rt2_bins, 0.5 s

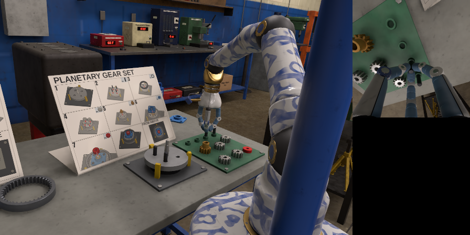R 596 -163 47, 0 1 -100, 77 -64 0, 7, tips 0 -11 146, 9 5 146, -11 6 146. Base. Camera -254 447 444, 83 -46 -33, -46 -88 7

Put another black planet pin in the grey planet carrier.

0 92 177 156 128 129 125 255 128 128 128 128 128 128 128 128 128 128 128 128
